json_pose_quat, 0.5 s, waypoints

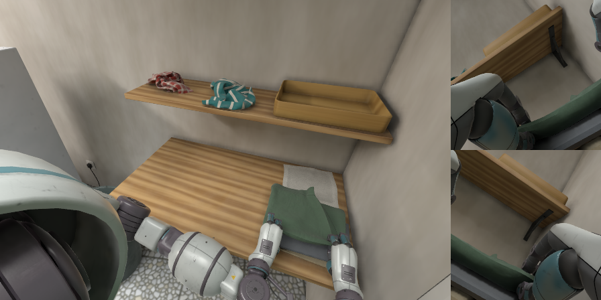R 638 -500 840, 81 18 -56, 55 12 83, 2, tips 23 50 151, 30 73 154, 6 72 155. L 600 -306 838, 81 17 -55, -54 -13 -83, 1, tips 22 -50 152, 29 -72 155, 6 -71 154. Base. Camera 99 -389 1504, 71 42 -57, 52 -85 2
{"right": {"position": [0.638, -0.500, 0.840], "rotation": [0.290, 0.555, 0.689, 0.365], "gripper": 0.002, "thumb": [0.023, 0.050, 0.151], "index": [0.030, 0.073, 0.154], "middle": [0.006, 0.072, 0.155]}, "left": {"position": [0.600, -0.306, 0.838], "rotation": [0.366, -0.688, 0.551, -0.299], "gripper": 0.001, "thumb": [0.022, -0.050, 0.152], "index": [0.029, -0.072, 0.155], "middle": [0.006, -0.071, 0.154]}, "base": [0.000, 0.000, 0.000]}

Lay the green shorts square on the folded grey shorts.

{"right": {"position": [0.628, -0.502, 0.836], "rotation": [0.289, 0.555, 0.689, 0.365], "gripper": 0.000, "thumb": [0.024, 0.068, 0.144], "index": [0.030, 0.058, 0.149], "middle": [0.006, 0.064, 0.151]}, "left": {"position": [0.590, -0.308, 0.836], "rotation": [0.365, -0.688, 0.551, -0.298], "gripper": 0.000, "thumb": [0.024, -0.070, 0.144], "index": [0.029, -0.056, 0.148], "middle": [0.006, -0.065, 0.151]}}
